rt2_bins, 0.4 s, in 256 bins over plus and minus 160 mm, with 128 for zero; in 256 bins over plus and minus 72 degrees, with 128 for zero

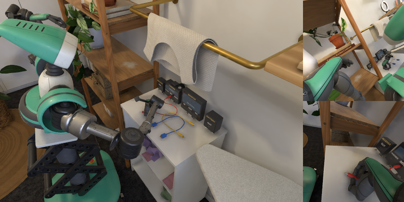R 480 -61 -5, -26 13 -96, 44 90 0, 0, tips 18 34 105, 19 56 107, 6 44 71, -10 40 63, -21 39 57. L 123 315 437, 45 -30 -84, -85 17 -51, 96, tips 15 12 123, 21 -106 124, 4 -106 125, -13 -107 122, -28 -104 102. Base. Camera 149 -909 868, 31 70 -65, 91 -42 -2

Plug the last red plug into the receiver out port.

0 128 128 129 128 128 128 255 128 128 129 128 128 129 128 128 125 128 129 126 128 129 126 128 128 128 128 128 128 0 128 128 128 128 128 128 128 128 128 128 128 128 128 128 128 128 128 128
